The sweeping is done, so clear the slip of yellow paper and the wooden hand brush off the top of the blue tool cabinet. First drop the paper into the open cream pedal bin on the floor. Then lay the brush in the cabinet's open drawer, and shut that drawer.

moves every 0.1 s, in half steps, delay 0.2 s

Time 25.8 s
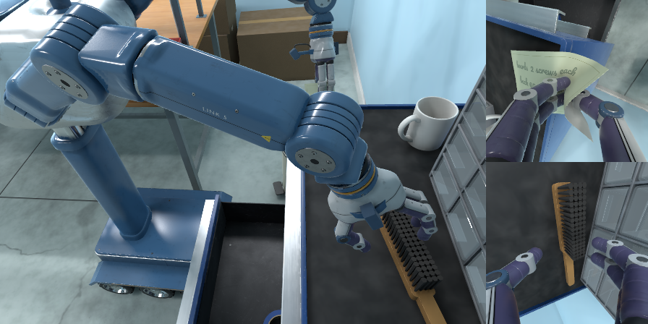C547 R546612311548587489588453506066t500458646i512541647m488541647e439547349 L540632427503588452494548588000t500506646i512497647m488498646e461550474

R501498506490506501500
hold
R482506502
hold
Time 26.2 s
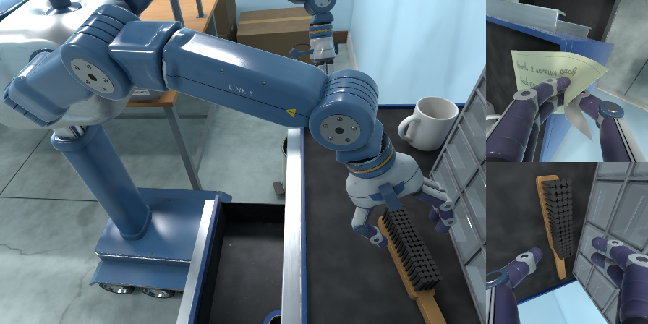C547 R550610311547586480588453507066t500458646i512541647m488541647e442549353 L540632427503588452494548588000t500506646i512497647m488498646e461550474

hold
hold
R479510505
R477510506500500502500
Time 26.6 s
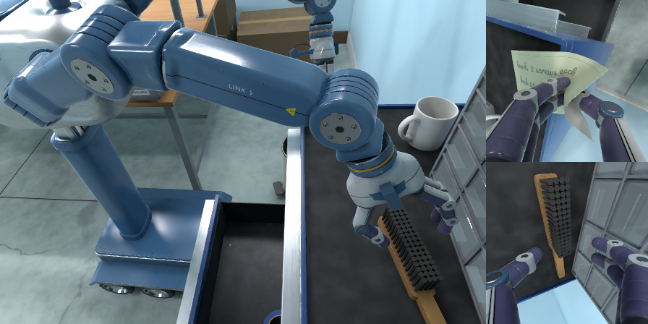C547 R550610311548586480588453507066t500458646i512541647m488541647e442549353 L540632427502588452494548588000t500506646i512497647m488498646e461550474

hold
hold
hold
hold
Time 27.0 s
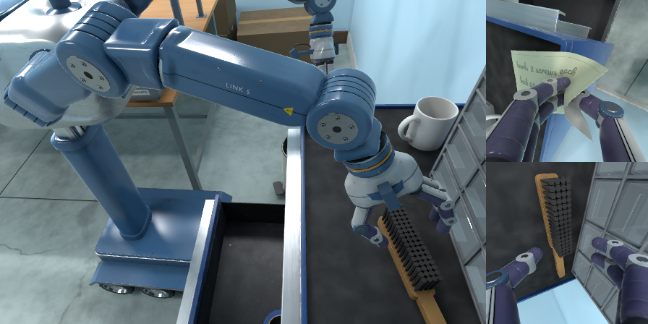C547 R549609311548585480588453507066t500458646i512541647m488541647e441548353 L540632427502588452494548588000t500506646i512497647m488498646e461550474

R488532501
R495552495502500500500
R496566493
R495568495
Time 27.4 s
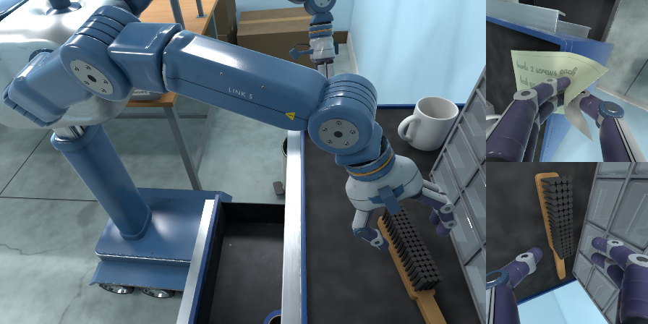C547 R551614310548585481588452507066t500458646i512541647m488541647e443551352 L540632427503588452494548588000t500506646i512497647m488498646e461550474

R492564500
R487556505
R484548508
R480540509
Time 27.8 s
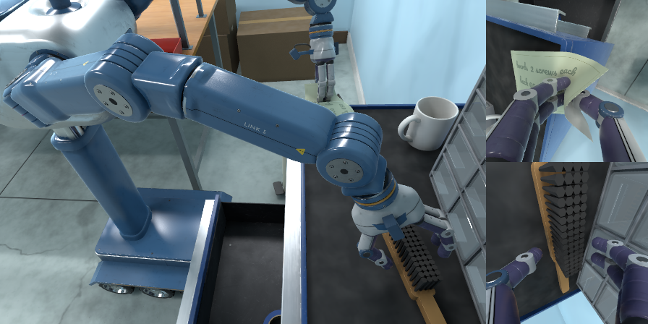C547 R554626308549585481587452507066t500458646i512541647m488541647e447560351 L540632427503588452494548588000t500506646i512497647m488498646e461550474

R476530510
R473518509
hold
R473518509503500503500
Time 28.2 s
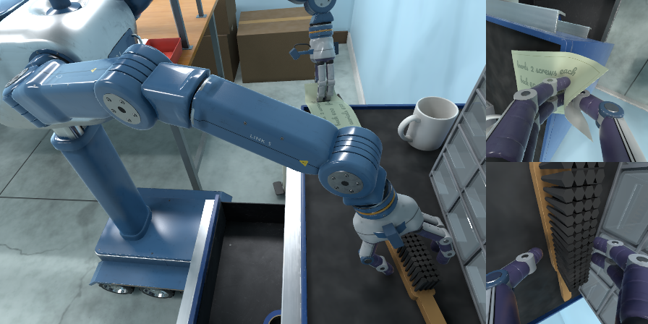C547 R555629308549585481587451507065t500459646i512541647m488541647e448563352 L540632427503588452494548588000t500506646i512497647m488498646e461550474

Rt500499500
hold
Rt500504500i500495500m500495500
Rt500505500
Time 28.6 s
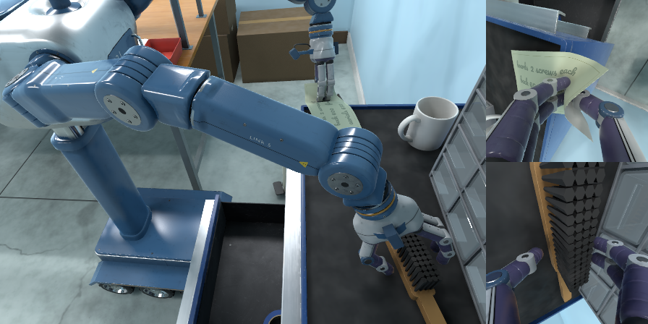C547 R555629308549585481587451507064t500459646i512541647m488541647e448563351 L540632427503588452494548588000t500506646i512497647m488498646e461550474

R474520511i500495500m500495500
R474520511t500505500i500495500m500495500
R471520509t500505500i500495500m500495500
R473520509t500505500i500495500m500495500
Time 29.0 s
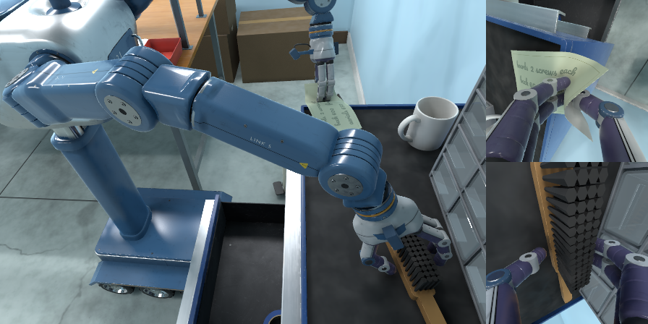C547 R555629308549585481587451507054t500465645i512535647m488535647e448563351 L540632427502588452494548588000t500506646i512497647m488498646e461550474

R473520509t500505500i500495500m500495500
R474520511t500505500i500495500m500495500
Rt500505500i500495500m500495500
Rt500505500i500495500m500499500
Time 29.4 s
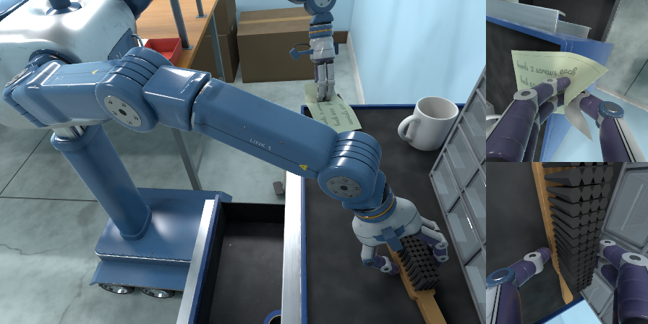C547 R555630308549585481587451507042t500471645i512530647m488530647e448563351 L540632427503588452494548588000t500506646i512497647m488498646e461550474

Rt500499500i500495500
Rt500499500i500495500
Rt500504499i500497499m500495499
Rt500512497i500493498m500491498
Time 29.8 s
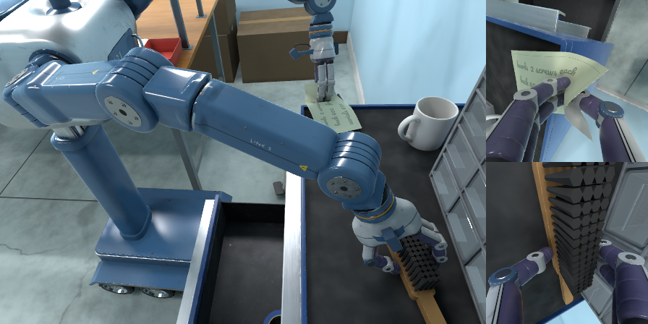C547 R555630308549585481587451507038t500472645i512526647m488530647e448564351 L540632427503588452494548588000t500506646i512497647m488498646e461550474

Rt500518494i500489496m500486496
Rt500518494i500488496
Rt500516494i500487496m500487497
Rt500516495
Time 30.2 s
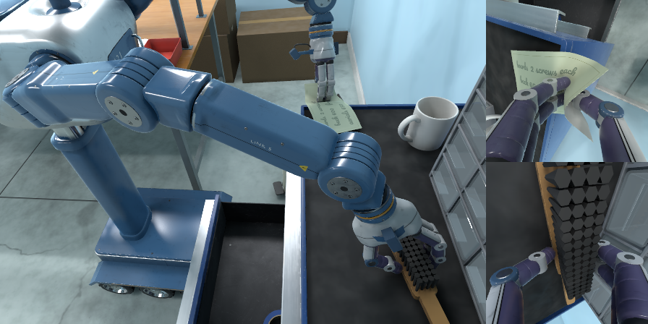C547 R555631308549585481587451507031t500476644i512524646m488526646e448564351 L540632426502588452494548588000t500506646i512497647m488498646e461550474

Ri500488497m500488498
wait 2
R472514511
R472512511
hold
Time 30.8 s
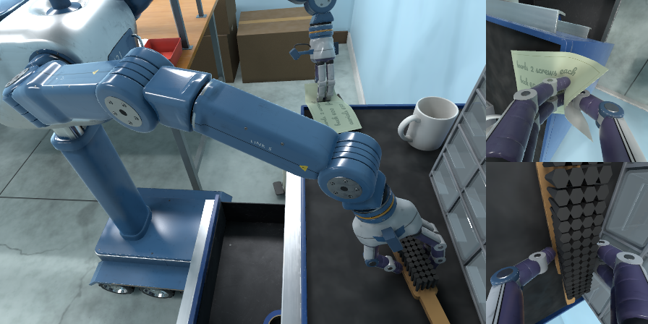C547 R555630308550585481587451507031t500477645i512523646m488525646e448564351 L540632427502588452494548588000t500506646i512497647m488498646e461550474

hold
hold
R460484514501502504500 L490482519
R449450519499502502500 L492466541
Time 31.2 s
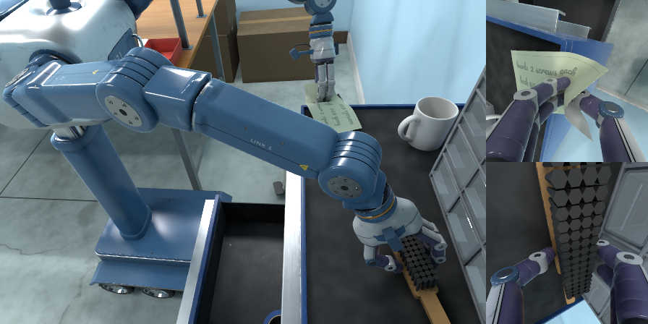C547 R555630308549585481587451507030t500477645i512523646m488525646e448563351 L540632427502588452494548588000t500506646i512497647m488498646e461550474

R438436532497504505500 L492456566
R428458551499506511500t500516495i500487497m500489497 L490460583500502498500
R423476563499506513500 L495468594500502498500
R424488567500506515500 L500478597497504497500
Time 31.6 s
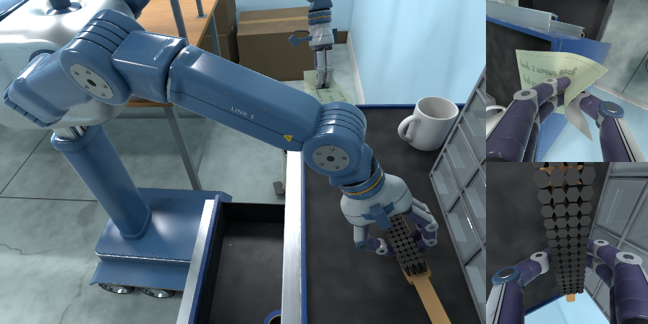C547 R546618314548585479588452506027t500479644i512522646m488523646e440545352 L540625439503588452494548588000t500506646i512497647m488498646e459543482

R427490564499506513500 L502490597497508495500
R426492564499506513500 L504504596499510494500
R422494567499506513500 L504524596500510492500
R422498567499508511500 L506542587503510487500
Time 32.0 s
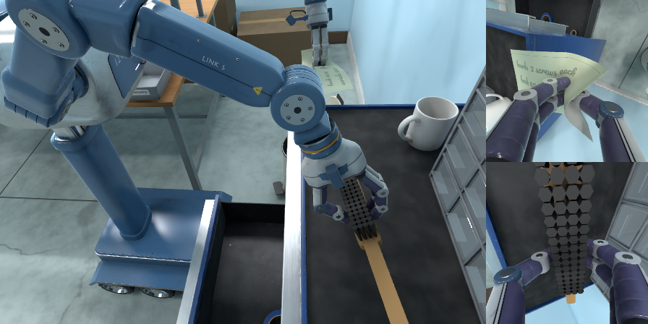C547 R531616328540589477591459503027t500479645i512522647m488523646e430530358 L542623460503586450500550586000t500506646i512497647m488498646e460540496

R422502567498508509500 L505558577509512485500
R426506566498506507500 L507566566513512484500
R426512566500504506500 L505574559514510484500
R426518566501504506500 L506578554514510484500
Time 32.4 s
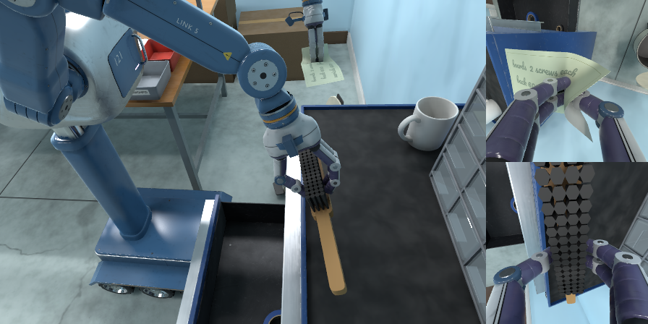C547 R516617343534590473593464500027t500479645i512522647m488523646e422521367 L544635477507588453513546588000t500505645i512497647m488498646e462545506

R427526564 L505578552516512483500
R431534563504500501500 L504580555516512483500
R435544560508498500500 L504578555516512483500
R436552557511498501500t500515494i500486495 L504578557516512483500
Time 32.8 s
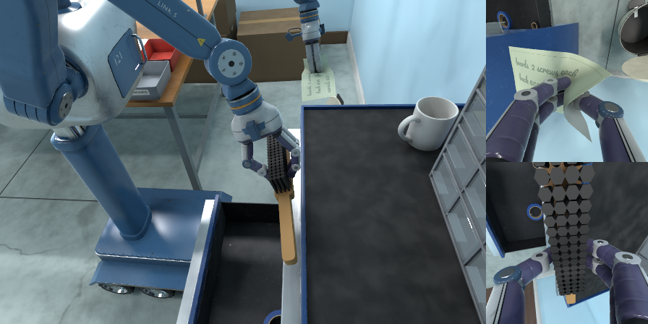C547 R501622356532591474594466498027t500479645i512522647m488523646e416515379 L546652488514591462525534590000t500505645i512497647m488498646e466553511

R440558555513496501500 L505576559516512483500
R443562552512494499500 L503574561517512485500
R445568545512494497500 L504570563517510485500
R450568538511492495500 L501566562517510485500i500522487
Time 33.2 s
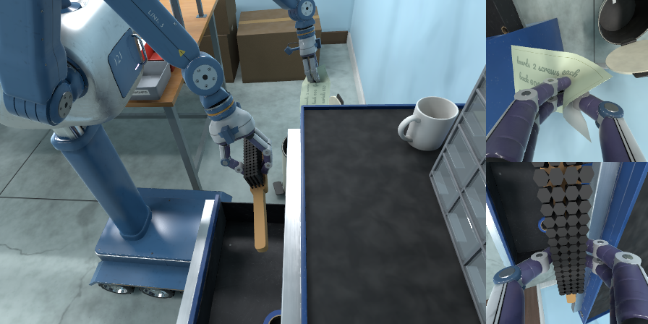C547 R489634368533592481594466498027t500479645i512522646m488523646e417515390 L548670501520593471537520591000t500505645i512497647m488498646e469562515

R461552526509494496500 L498552550514508488500
R474532511 L496534532510506491500
R482520502501498498500e542526479 L498522523509504494500
R484518500 L496522526509502494500
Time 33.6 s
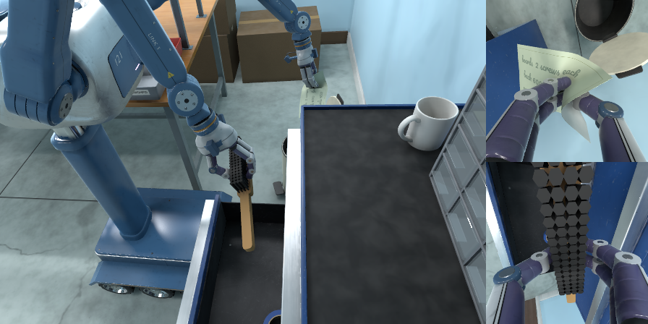C547 R481646374536592487593463500027t500479645i512522646m488523646e421518394 L549682511526594478544509589000t500504645i512497647m488497646e470571518

R484518504500500498500 L496522526507504494500
R480526503496500499500 L495540536511506493500
R479528497491500498500 L499554552517508487500
R474532488490500501500 L499568560521508486500t500474483
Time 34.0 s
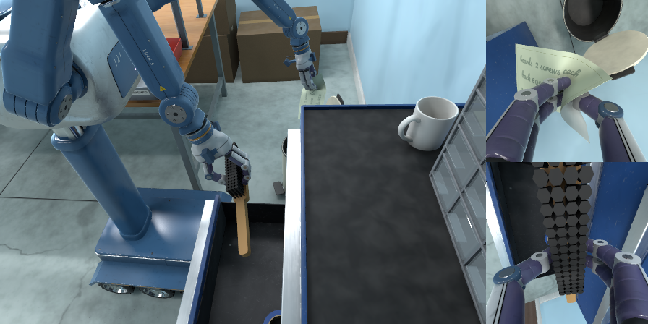C547 R479650373538592487592462500027t500479645i512522646m488523646e425520392 L550688517529594483548501588000t500504645i512497647m488497646e471576519

R475530482489502505500 L499570560523510486500
R474526480489504507500 L498570558525510485500
R475524482490504509500 L494570559527510485500
R478520485490504511500 L491564554524510488500
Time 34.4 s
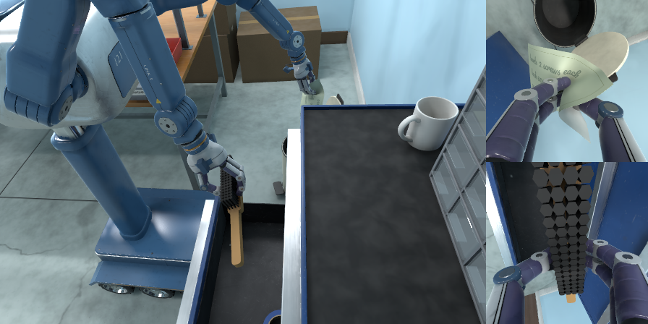C547 R474657368535591480593464502027t500479645i512522646m488523646e431524389 L552704530537593496553483583000t500504645i512497647m488497646e471590520

R481516490495504512500 L489554546522510488500
R483514496498504509500 L487544538518508489500
R484512500500504506500 L485534531515506492500
R486508503499502504500 L485518522511504495500i500524486
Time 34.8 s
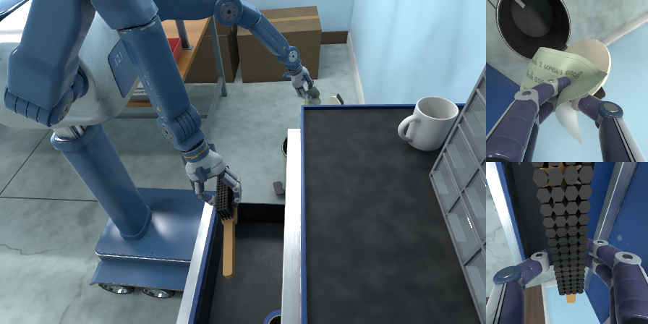C547 R471661365528593476596472501027t500479645i512522646m488523646e434527384 L552717541544589508557466575000t500502644i512496648m488497646e469605520

hold
hold
hold
hold
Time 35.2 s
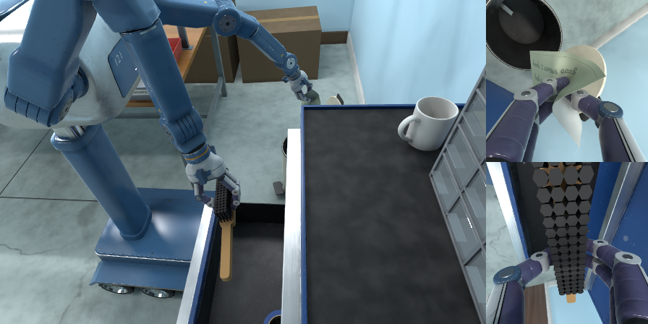C547 R471661365526594476596474500027t500479645i512522646m488523646e434527384 L552721544546588512557461572000t500502644i512496648m488497646e468610520

hold
R491504506
R493504504
R493504504
hold
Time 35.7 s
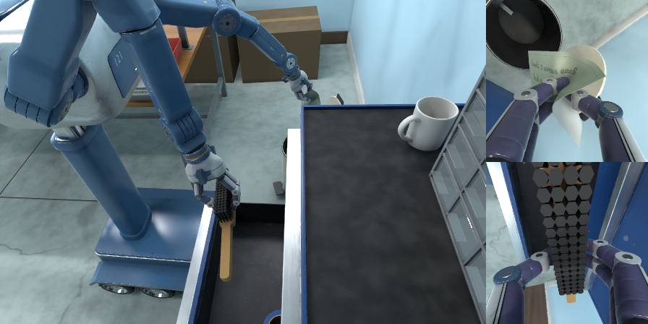C547 R471662365526594475596474500027t500479645i512522646m488523646e434527384 L552721544546588512557461572000t500502644i512496648m488497646e468610520

hold
hold
hold
R491506504 L485492498
R491512504e521530511 L485500498e488550493
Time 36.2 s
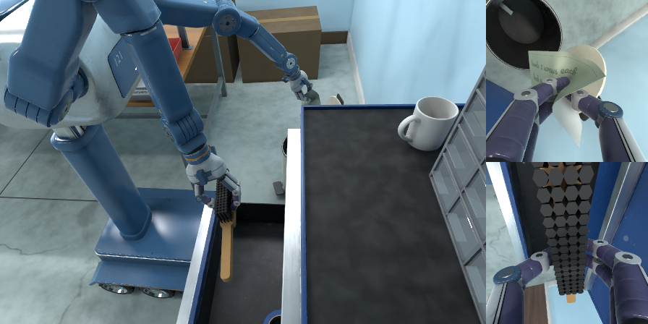C547 R471662364526594476596474500027t500479645i512522646m488523646e434527384 L552721544546588512557461572000t500502644i512496648m488497646e468610520

R491522504e519540512 L484510500e488560495
R491530506e519550512 L485520500e488570495
R491538506e521556509 L485528500e486580493
R491548506e525564508 L485538500e483594492
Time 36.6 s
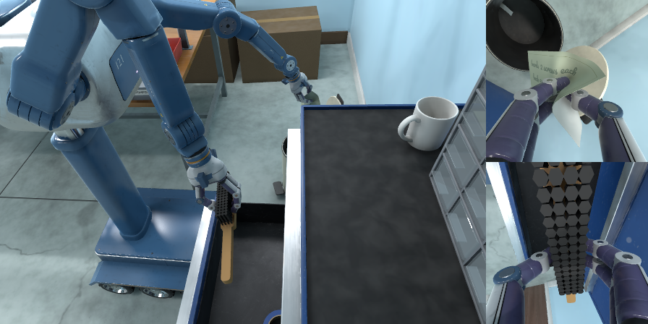C547 R471666364526593475596474500027t500479645i512522646m488523646e434531384 L552724544546588512557461572000t500502644i512496648m488497646e468614520

R491556504e529572507 L485544500e480606493
R491554504e527570508 L485542498e482600492
R491550504e524566506 L485538498e482592492
R491544504e520562507 L485532498e484586494
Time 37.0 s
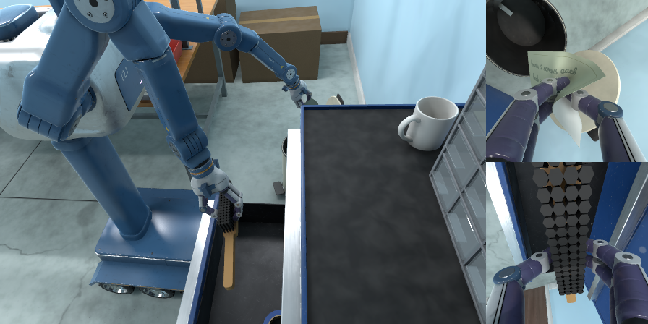C547 R471677364526593475596474500027t500479645i512522646m488523646e436542384 L552736544545588511557461572000t500502644i512496648m488497646e467626519

R491542504e517560508 L483528498e486578495
R493542506e517560508 L483528498e486576495
R493544506e521562509 L484532500e484582496
R493544504e518560508 L484532500e484582496
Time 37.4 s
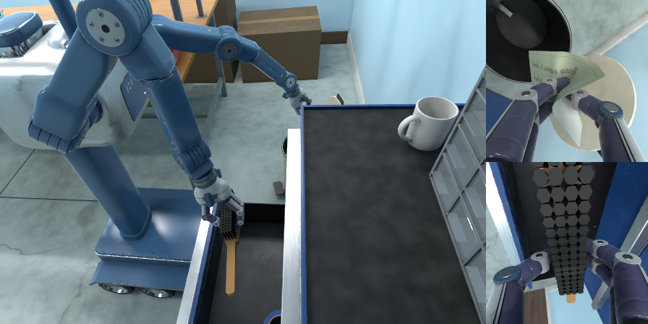C547 R471686364526593475596474500027t500479645i512522646m488523646e436551383 L552744544546588511557461572000t500502644i512496648m488497646e467635519

R493542504e518560508 L485530498e484582494
R491540504e518558508 L485530498e486580495
R491544504e518562508 L483534498e486582495
R493544506e518562508 L485532500e486580495
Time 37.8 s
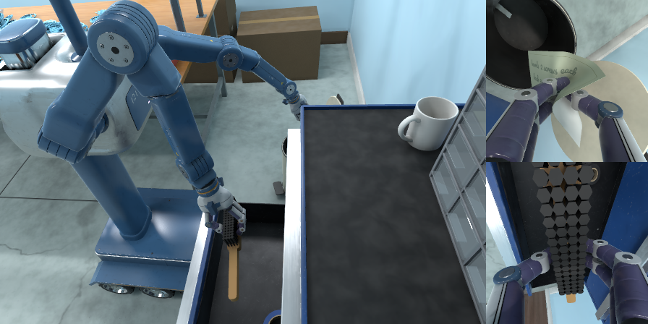C547 R471695364526593475596474500027t500479645i512522646m488523646e436560384 L552754544546588511557461572000t500502644i512496648m488497646e467645519

R493546506e520564507 L485534498e486582495
R493544504e518562508 L485532498e486580495
R493542504e518560506 L485530498e486576495
R493544504e520562505 L483532498e486580495
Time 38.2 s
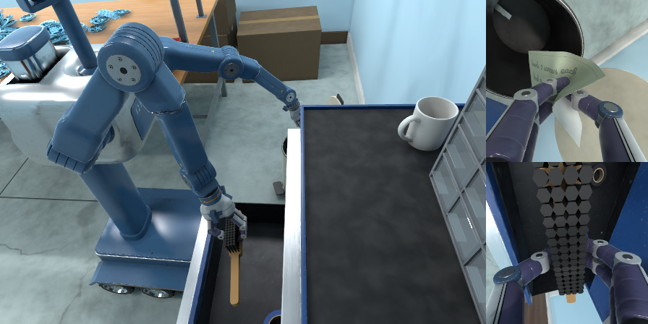C547 R471704364526593475596474500027t500479645i512522646m488523646e436569384 L552763544546588511557461572000t500502644i512496648m488497646e467655519

R493542504e518560506 L485530498e486578495
R493542504e518560506 L485530498e486576495
R493542504e518558508 L485530498e486576495
R493540504e517558508 L485530500e489574497
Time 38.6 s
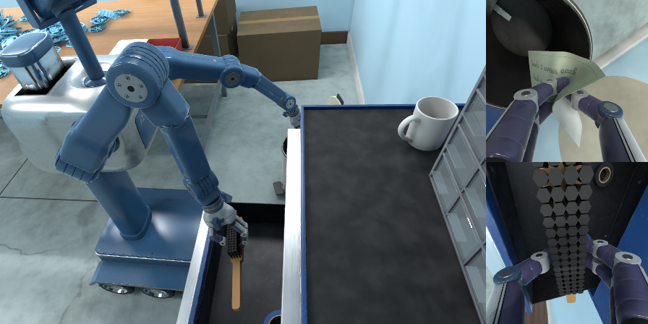C547 R471713364526593475596474500027t500479645i512522646m488523646e436578383 L552772544546588511557461572000t500502644i512496648m488497646e467663519

R493538506e513556509 L485528500e491568496
R493534506e511554510 L485524500e495558497
R493526504e512544507 L487514497e495552497
R493516504e516534506 L487506497e491548496
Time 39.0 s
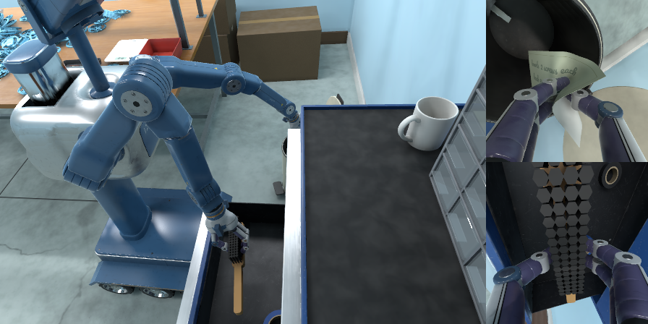C547 R471721364526593475596474500027t500479645i512522646m488523646e435587384 L552780544546588511557461572000t500502644i512496648m488497646e467671519

R493508504
hold
hold
hold
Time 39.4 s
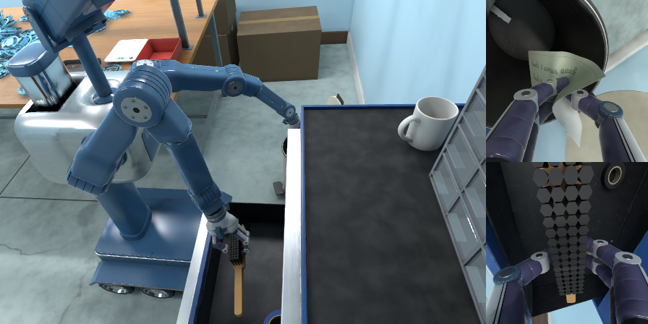C547 R471723364526593475596474500027t500479645i512522646m488523646e434589384 L552782544546588511557461572000t500502644i512496648m488497646e468672519

hold
Lt500477486i500523487m500520489
Lt500491493i500509493m500507495
Lt500516501i500485499m500483500
Lt500528502i500470499m500469500
Lt500531503i500469500m500469501
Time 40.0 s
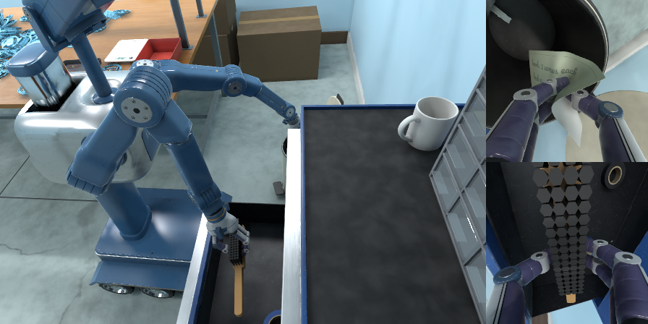C547 R471723364526593475596474500027t500479645i512522646m488523646e434589383 L552782544546588511557461572000t500504643i512494647m488494646e468672519

Lt500525501m500478500
Lt500512500i500490500m500490500
Li500497500m500497500
hold
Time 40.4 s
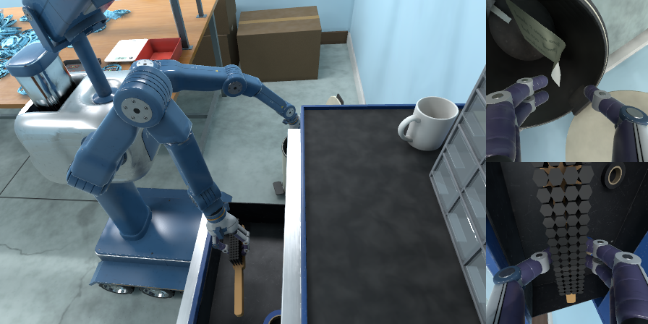C547 R471723364526593475596474500027t500479645i512522646m488523646e434589383 L552782544546588511557461572054t500536646i512464647m488465647e468672519

hold
hold
hold
hold
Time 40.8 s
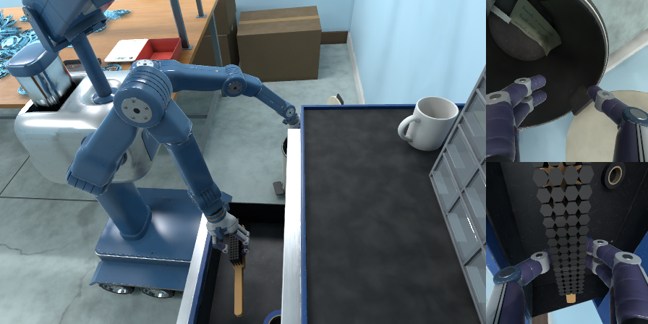C547 R471723364526593475596474500027t500479645i512522646m488523646e434589383 L552782544546588511557461572056t500537646i512464647m488464647e468672519

hold
hold
hold
R493524504499500502500
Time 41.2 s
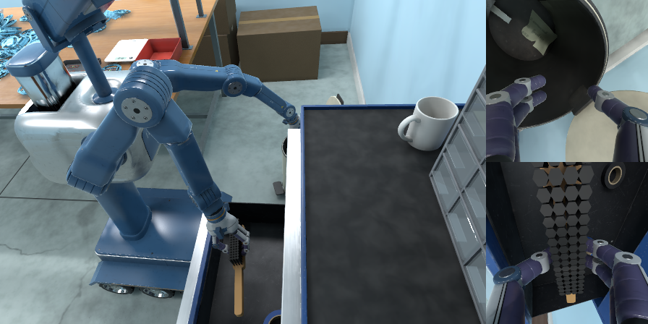C547 R471723364526593475596474500027t500479645i512522646m488523646e434589383 L552782544546588511557461572056t500537646i512464647m488464647e468672519

R495548503
R497568503499502504500
R497580503500500506500
R495584503500500506500
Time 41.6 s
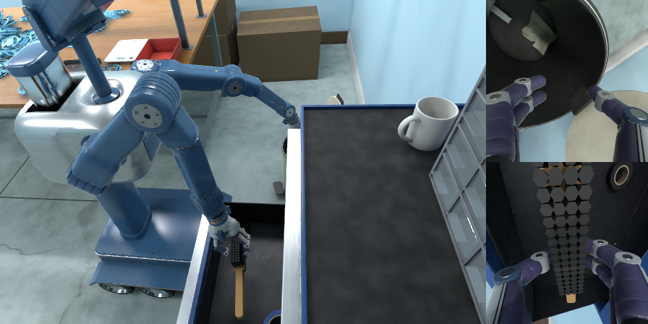C547 R471732364523594475597476500027t500479645i512522646m488523646e442596383 L552782544546588511557461572056t500537646i512464647m488464647e468672519

R494582501501500504500
R494576501500500502500
R492570502500500502500
R492558502
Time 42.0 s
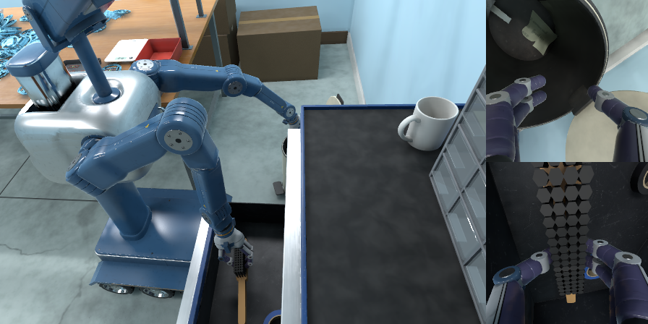C547 R471750364519595475598480500027t500479645i512522646m488523646e452613381 L552782544546588511557461572056t500537646i512464647m488464647e468672519

R494548501500500500500
R494536501
R494528501
R496514501
